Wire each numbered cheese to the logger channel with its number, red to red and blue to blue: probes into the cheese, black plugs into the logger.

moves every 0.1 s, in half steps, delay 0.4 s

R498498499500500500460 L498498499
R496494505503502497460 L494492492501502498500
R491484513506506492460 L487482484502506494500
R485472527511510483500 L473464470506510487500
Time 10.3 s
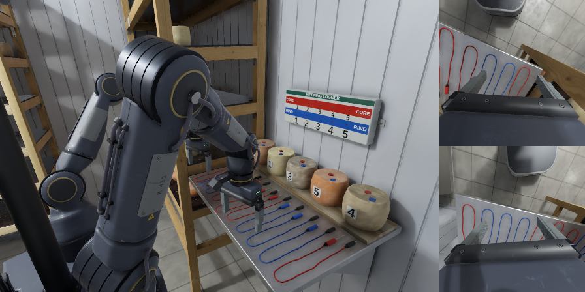C521 R511612380500600500429500570110e483508322 L472612469500600500429500570110e407521438

R480460539515512476500 L461444454507516480500
R478456544518514473460 L453430441508520475500
R478456544519516474460 L448426438508522475500
R480456546519516474460 L449424436508522475500
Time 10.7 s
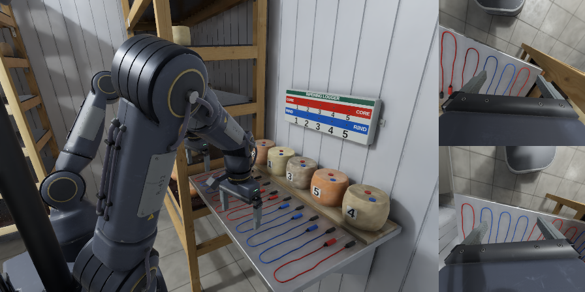C521 R510610382503600503431501572102e482508321 L471609467503600501431501572110e405519437

R480456546519516474500 L449424436511522475500
R480460546519516474500 L451422435511522475500
R480462546519518474500 L451422435509524474500
R478462544519518471500 L451420435509524474500
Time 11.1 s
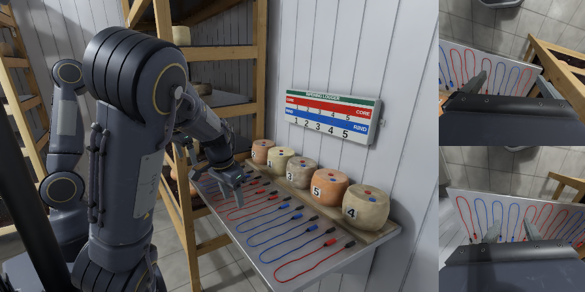C521 R506601391522597513439503579045e477506317 L461596455520598506442507581110e384510428

R479462543519516471500 L453420434509524474500
R480468539518514476500 L455418433509524474500
R485474530514512483500 L458420435508524475500
R492484519509508489500 L461416435509524474500
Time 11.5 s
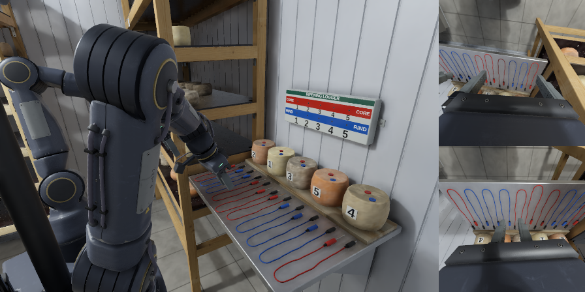C521 R502593400542588522449503586026e474505318 L451580442539592508458510590110e359507414

R496492507505504494500 L462416436509524474500
L464418438509524474500
L464416438508524472500
L464418438509524474500
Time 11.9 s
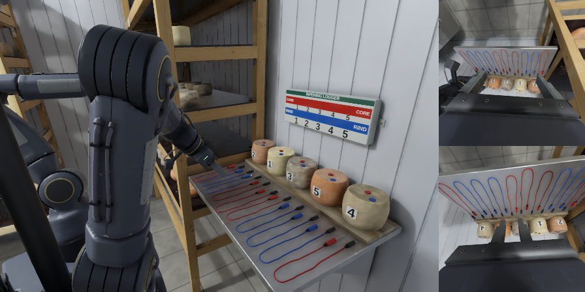C521 R498587408557578526458500591026e472505323 L442563428557582506476510597110e337513400

L464418438509524474500
L472432447508520478500
L480452462506514484500
L490474478502508491500
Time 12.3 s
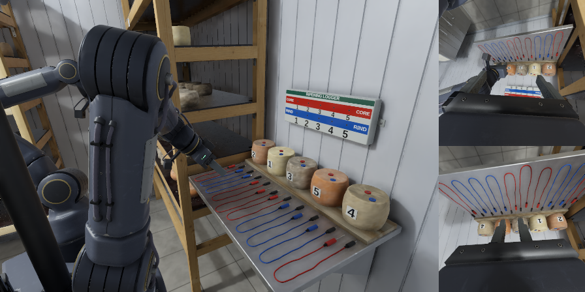C521 R498586409559576527459500591026e471504324 L434546416573569500494506600110e322525394

L496488489
hold
hold
hold
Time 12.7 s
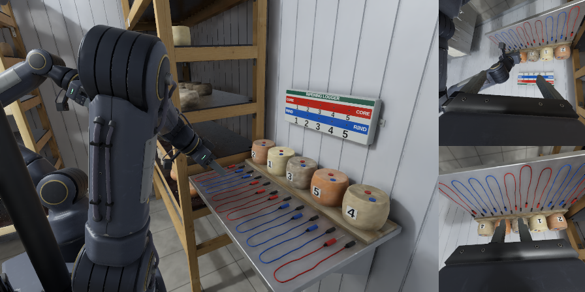C521 R498586408559576527459500591026e471504324 L429533406581558494507500600110e313533394

hold
hold
hold
R500500497
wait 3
B503502500
B511508501
B523517502
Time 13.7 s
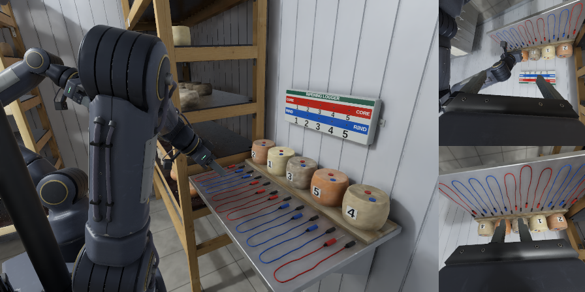C521 R498587408559576527459500591026e471504324 L429533406582557493508500600110e313534394

B534524503
B543531504
B548535505
B552538505
B551537505
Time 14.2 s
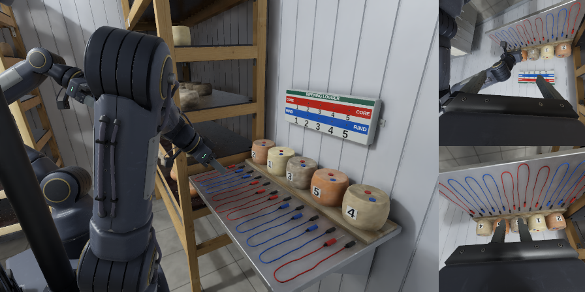C521 R499586413559576527459499591026e472504330 L429532410582557494508500600110e314534399

B549536505
B546534505
R500498497 B539528504
B527520503
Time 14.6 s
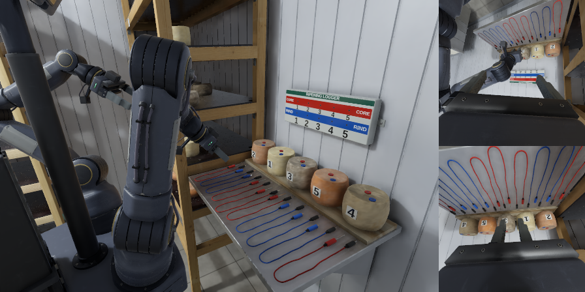C521 R501587439558576528458500591026e476504354 L432533435582557494507500600110e316534422

B516511501
hold
hold
hold
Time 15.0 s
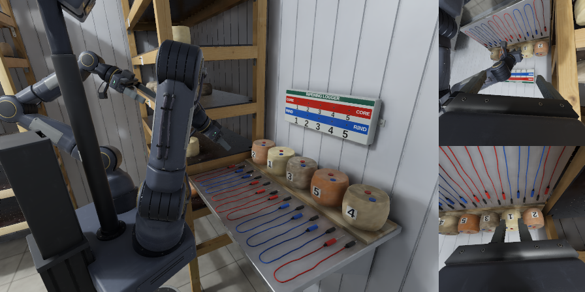C521 R504587464558577528456500590026e479504378 L434533460582557495505501600110e319534444

hold
L500500503
hold
hold
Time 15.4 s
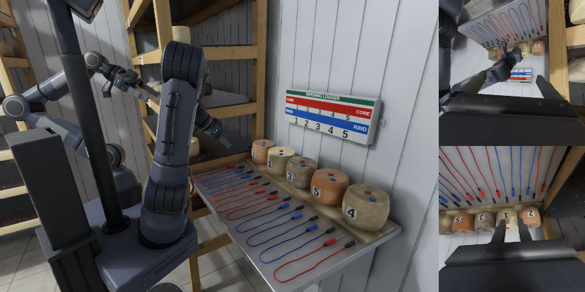C521 R504586468558576528456500590026e480504383 L435533463582557496505500600110e319534448

R505508510
R512518523500498500500
R522536545
R531550563500496500500
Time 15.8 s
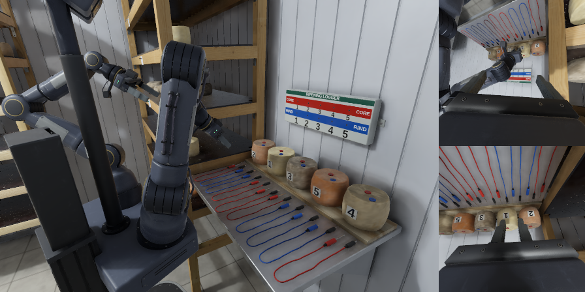C521 R504586468558576528456500590026e480504383 L435533464582557496505500600110e319534448

R534558574500496500500
R538560576500494500500
R538560576
R538560576502496501500
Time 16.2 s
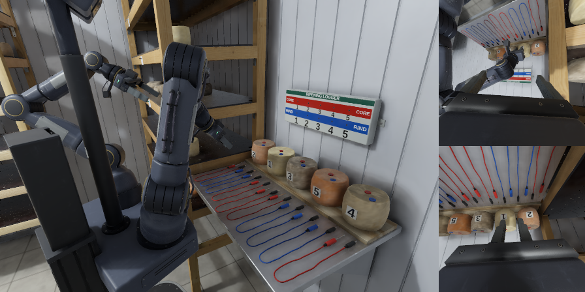C521 R507590473558576529456500590026e480505390 L435533463582557496505500600110e319534448

R536560578503494500500
R536562575501494498500
R529556561500496500500
R522550545
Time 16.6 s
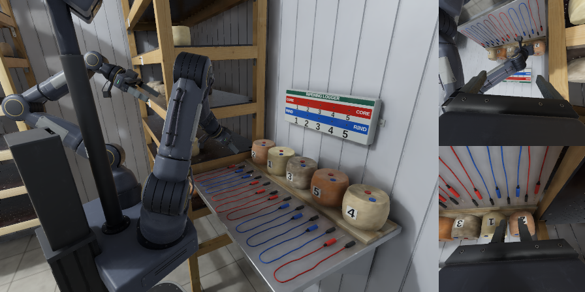C521 R514603489557577530453501588026e482510409 L435533464582558496505500600110e319534448

R514542527502498501500
R507534514
R502516504501498498500
hold
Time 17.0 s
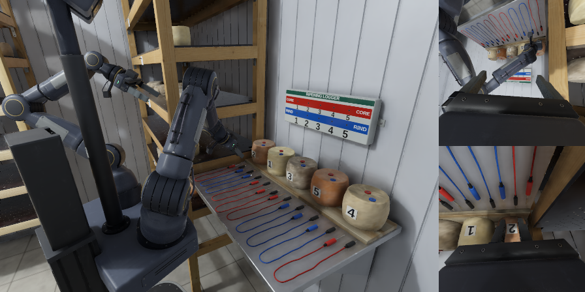C521 R521616504556577531450501587026e485520426 L435533464582558496505500600110e319534448

hold
hold
R500500497
hold
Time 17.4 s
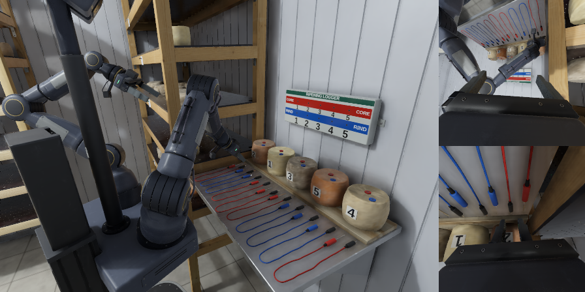C521 R523623508555577532449500586026e485524432 L435533464582558496505500600110e319534448

R500506497
R498514496
R497526495
R495534496503502500500
R498534496
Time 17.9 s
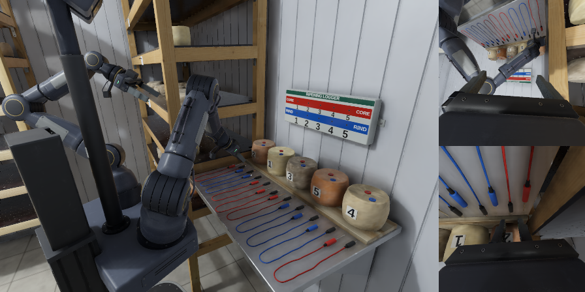C521 R523623508556577532449500586026e485524432 L435533464582558496505500600110e319534448

R500530497501500498500
R500520497
R500510497
hold
